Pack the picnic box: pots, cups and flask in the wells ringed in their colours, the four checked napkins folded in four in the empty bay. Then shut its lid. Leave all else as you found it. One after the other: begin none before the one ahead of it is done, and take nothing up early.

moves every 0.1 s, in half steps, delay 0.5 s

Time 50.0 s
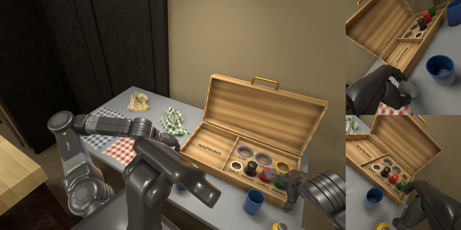C538 R588643331500600500543500590074t515502624i523591626m507591626r490541566l478540559e611620241 L496665389500600500415500447033t515479625i524431626m506431625r490460566l478461560e397623390

Lt501482496m500506497
Lt502483496i499510497m500507497r500500497l501500497
Lr500500497
Lt502483496l500500498
Lt502482496i498510497r500500497l500500498
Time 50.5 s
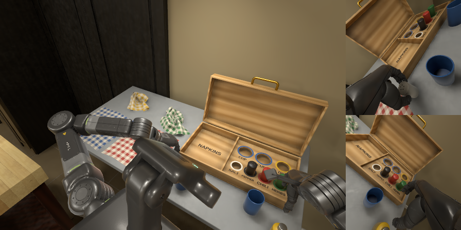C538 R588643331500600500543500590074t515502624i523591626m507591626r490541566l478540559e611620241 L496665389500600500415500447031t515479625i524433626m506434626r490460566l479461560e397623390

Lt503482496l500500498
L499496499t503481495i498511497r500500497l500499498
L499488499m499508497l500499498
L500476497t503480495r499499498l500499498
L500458497
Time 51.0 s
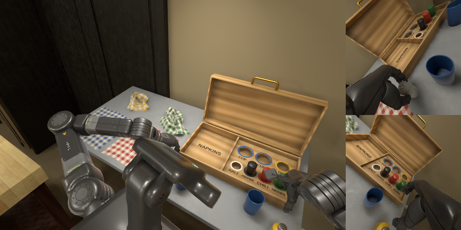C538 R588643331500600500543500590074t515502624i523591626m507591626r490541566l478540559e611620241 L496665389500600500415500447029t514477624i524433626m507434625r491460561l479461555e397623390

L500442497i498512497l500499499
L504428499t502478494i498513496m500509497r500499499
L510426499l500499499
L531442495r500499499e541464517
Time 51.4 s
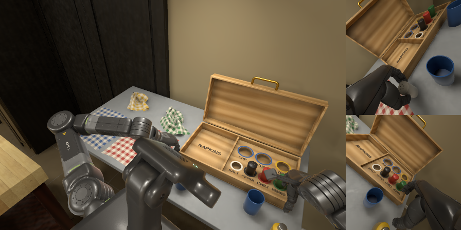C538 R588643331500600500543500590074t515502624i523591626m507591626r490541566l478540559e611620241 L496664389500600500415500447029t515477624i524433626m506434625r491460558l479460553e397623390

L555462492m500508497r500499499e562458524
L574482491e576458528
L579492491
L578496492
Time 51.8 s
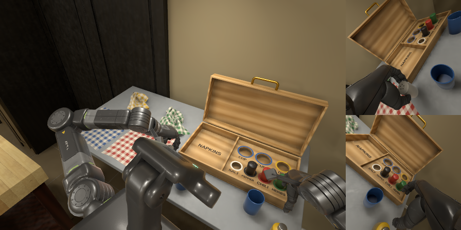C538 R588643331500600500543500590074t515502624i523591626m507591626r490541566l478540559e611620241 L496652389500600500415500447028t515477624i524433626m506434625r490459557l478459551e399619390

L577498491
L577498491
L577498491
L577498491e576482505
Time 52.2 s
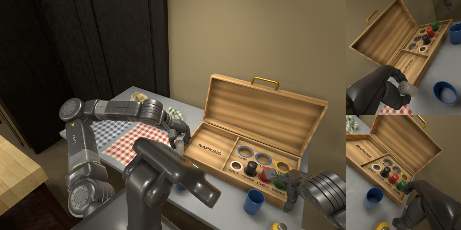C538 R588643331500600500543500590074t515502624i523591626m507591626r490541566l478540559e611620241 L509645387499600500415499447028t515477624i524433626m506434625r490458556l478458551e410611395

L577498491e579482499
L577496491e576484497
L578498492
L575498492
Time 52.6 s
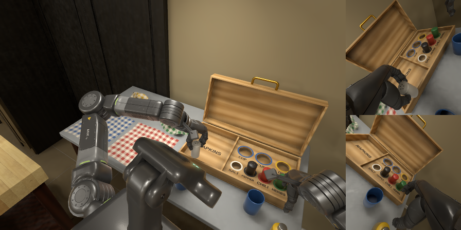C538 R588643331500600500543500590074t515502624i523591626m507591626r490541566l478540559e611620241 L525645386499600500415499447028t515477624i524433626m506434625r490458556l478458551e428606399

L575498492
L577496491
L575502492
L562516493e556508486
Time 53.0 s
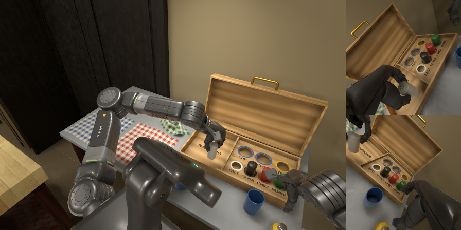C538 R588643331500600500543500590074t515502624i523591626m507591626r490541566l478540559e611620241 L542645384499600500415499447028t515477624i524433626m506434625r490458556l478458551e445603399

L545532496e541510491
L524538496
L507534499
L497526500
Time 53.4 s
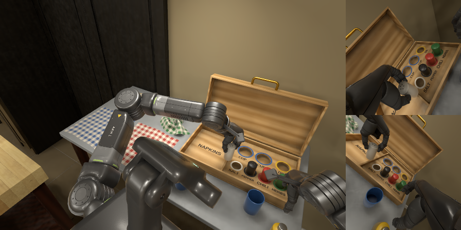C538 R589644331500600500543500590074t515502624i523591626m507591626r490541566l478540559e611620241 L559645383499600500415499447028t515477624i524433626m506434625r490458556l478458551e461602396

L496518501
L497510500
hold
hold
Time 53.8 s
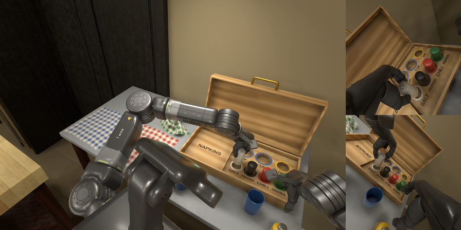C538 R589643331500600500543500590074t515502624i523591626m507591626r490541566l478540559e611620241 L568652382499600500415499447028t515477624i524433626m506434625r490458556l478458551e471604394

hold
hold
hold
L496496501
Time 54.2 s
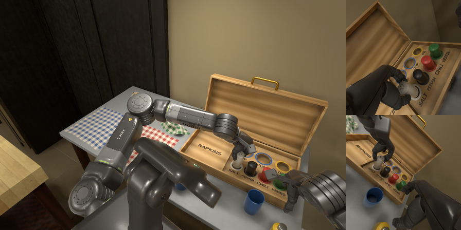C538 R589643331500600500543500590074t515502624i523591626m507591626r490541566l478540559e611620241 L568656382500600500415500447028t515477624i524433626m506434625r490458556l478458551e471607395

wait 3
L497498500499500499500
L497500500
L499504501499500499500
L499506501497500497500
L497508503
L496510501
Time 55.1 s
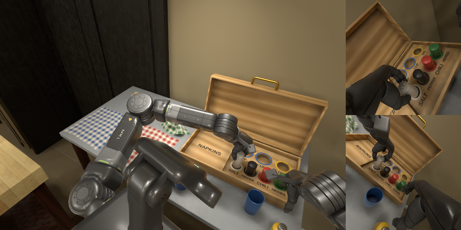C538 R589643331500600500543500590074t515502624i523591626m507591626r490541566l478540559e611620241 L567656382500600500415500447028t515477624i524433626m506434625r490458556l478458551e471607395

L497514500
L499514499
L499514499
L497514500
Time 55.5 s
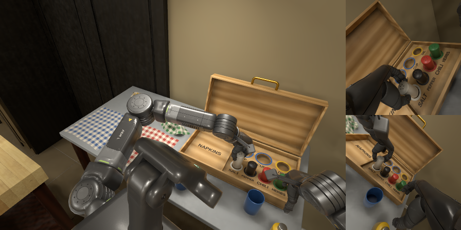C538 R589643331500600500543500590074t515502624i523591626m507591626r490541566l478540559e611620241 L568657382501600499415500447028t515477624i524433626m506434625r490458556l478458551e471608396

L497512500
L496510498
hold
L497500500
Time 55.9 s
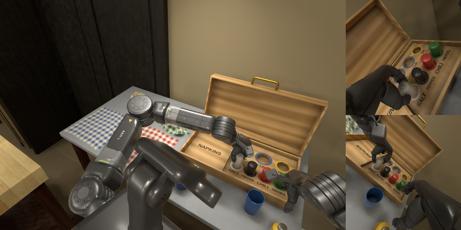C538 R589643331500600500543500590074t515502624i523591626m507591626r490541566l478540559e611620241 L568660383501600498416500446028t515477624i524433626m506434625r490458556l478458551e470610396

hold
hold
hold
hold
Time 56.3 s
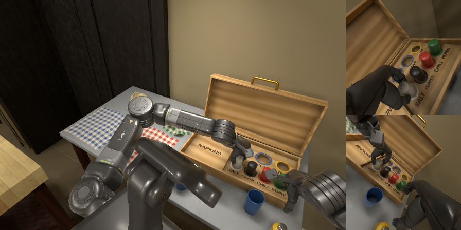C538 R589643331500600500543500590074t515502624i523591626m507591626r490541566l478540559e611620241 L568663383501600499415500447028t515477624i524433626m506434625r490458556l478458551e471611397

hold
L497500500
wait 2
Lt501489498i499507499m500504499
Lt500501500i500501500m500501500
Li500499500m500499500
Lt500501500i500498500m500498500
Lt500501500i500498500m500497500
Lt500502500i500497500m500497500
L497498500t500508500i500491500m500491500r500500503l500501503
Lt500508500i500490500m500490500r500501503
Lt500504500r500502507l501502506
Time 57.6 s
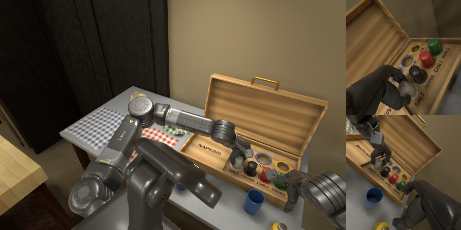C538 R589643331500600500543500590074t515502624i523591626m507591626r490541566l478540559e611620241 L568663383501600499415500447031t515479625i524432626m506434625r490458556l478458551e471612397

Li500497499m500496500r500501505
Ll500500503
Lr500500502l500500502
Lr500500502l500500502
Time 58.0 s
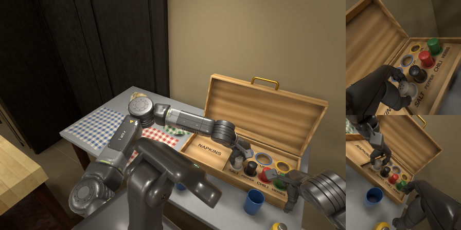C538 R589643331500600500543500590074t515502624i523591626m507591626r490541566l478540559e611620241 L568664383501600498415500447039t515482625i524428626m506429625r490458557l478459551e471612397

Lr500500502
Lr500500502
hold
hold
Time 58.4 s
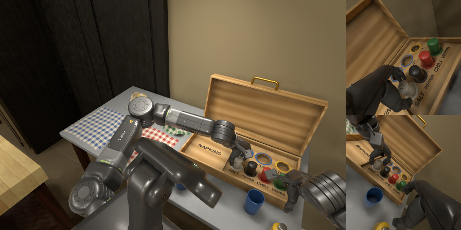C538 R589643331500600500543500590074t515502624i523591626m507591626r490541566l478540559e611620241 L568664383501600498415500447051t515486625i524420625m506421625r490460563l478460557e471612397

L497488500t500505500i500494500m500494500
L497476500t500511500i500489500m500489500e499484496
L497456500t500511500i500490500m500489500e499474493
L494442497500502500500
L479434492500506500500
L458432487500510500500
L428456480500518500500
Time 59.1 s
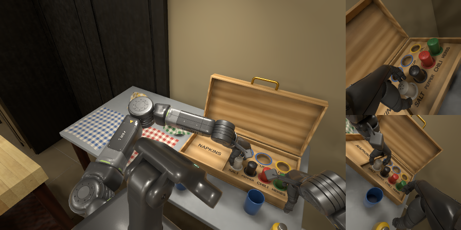C538 R589643331500600500543500590074t515502624i523591626m507591626r490541566l478540559e611620241 L568663383501600499415500447053t515487625i524419625m506419625r490460566l479460559e471611397

L407482472500524500500e417494517
L400498470501526501500
L399498469501528501500
L400500467500528500500
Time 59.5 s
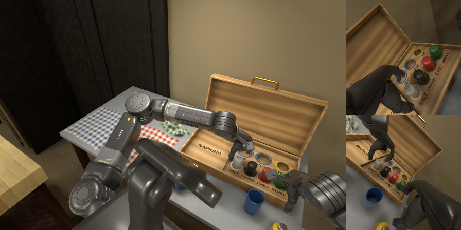C538 R589644331500600500543500590074t515502624i523591626m507591626r490541566l478540559e611620241 L566653382501600499414500448073t515498625i524409625m507409625r490460566l479460559e469606396

L399500469500526500500
L398500467500526503500
L398500467500528503500e407518492
L400502467500528503500e407518486
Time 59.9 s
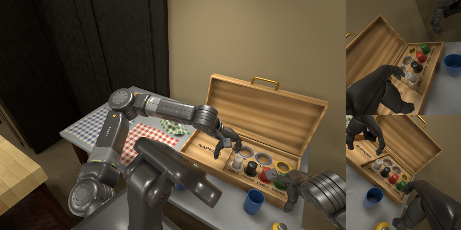C538 R588643331500600500543500590074t515502624i523591626m507591626r490541566l478540559e611620241 L549647377501600499408501462074t515498625i524409625m506408625r490460566l479460559e453604399

L406508470499526501500
L431528477500518500500
L459548486499512501500
L483550494
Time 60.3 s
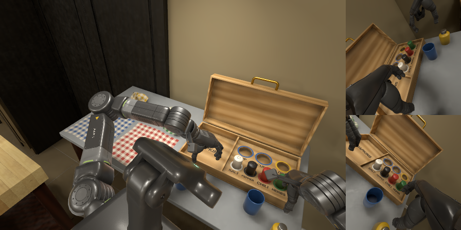C538 R588643331500600500543500590074t515502624i523591626m507591626r490541566l478540559e611620241 L529647370501600500402501480074t515498625i524409625m506408625r490460566l479460559e433608400

L496540498
L499532499
L497526497
L497524497
